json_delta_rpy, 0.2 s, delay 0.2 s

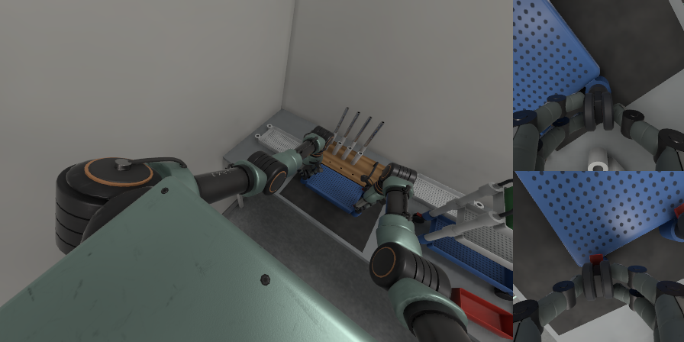R 625 -133 75, 0 0 -100, 87 -49 0, 23, tips 0 -21 145, 12 19 147, -12 20 146. L 637 139 73, 0 0 -100, -73 68 0, 23, tips 0 21 145, 12 -21 146, -12 -18 146. Base. Head 37 55. Camera 112 44 768, 45 35 -82, 61 -79 0

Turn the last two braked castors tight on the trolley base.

{"right": {"position": {"x": 1.5, "y": -2.8, "z": -0.1}, "rotation": {"roll": 0.0, "pitch": 0.0, "yaw": -24.6}, "grip": 0.06}, "left": {"position": {"x": 0.5, "y": -3.1, "z": -0.2}, "rotation": {"roll": 0.3, "pitch": -0.2, "yaw": -24.4}, "grip": 0.06}}
